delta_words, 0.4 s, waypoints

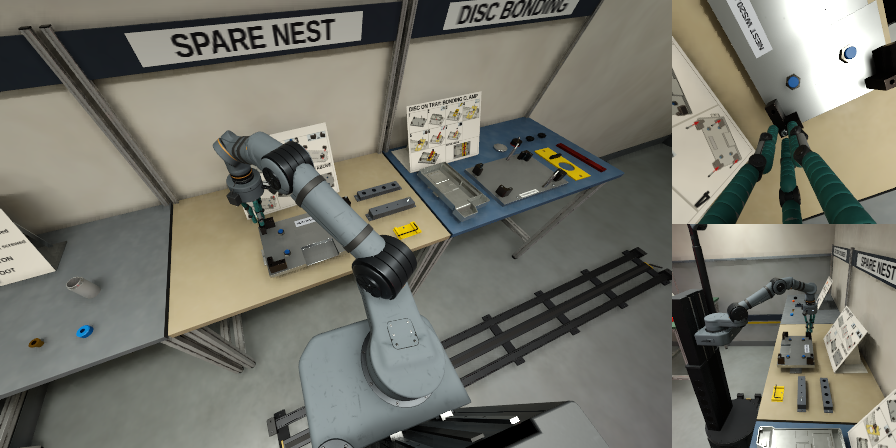R -278 679 558, 0 100 0, 60 0 -80, 19. Base. Head -17 52. Camera 784, 0 78 62, 100 0 0

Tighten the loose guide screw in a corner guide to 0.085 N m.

R ccw 44
